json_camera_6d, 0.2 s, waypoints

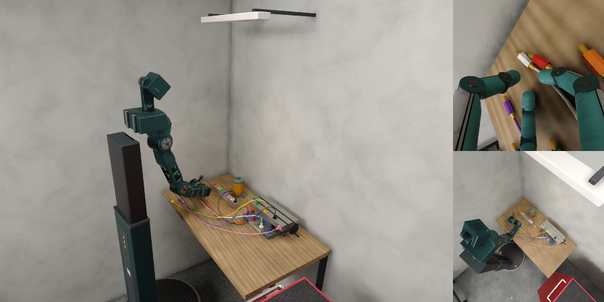R -285 293 2123, -50 37 78, 40 90 -17, 27, tips 0 -21 153, 20 12 152, -19 11 153. Base. Camera 1940, 2 -93 -37
{"arm": {"position": [-0.285, 0.293, 2.123], "rotation": [0.768, -0.231, 0.597, 0.404, 0.898, -0.172], "gripper": 0.027, "thumb": [0.000, -0.021, 0.153], "index": [0.020, 0.012, 0.152], "middle": [-0.019, 0.011, 0.153]}, "base": [0.000, 0.000, 0.000]}

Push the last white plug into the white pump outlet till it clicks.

{"arm": {"position": [-0.300, 0.288, 2.139], "rotation": [0.767, -0.227, 0.600, 0.402, 0.899, -0.174], "gripper": 0.033, "thumb": [0.000, -0.020, 0.153], "index": [0.027, 0.016, 0.156], "middle": [-0.018, 0.010, 0.152]}, "base": [0.000, 0.000, 0.000]}
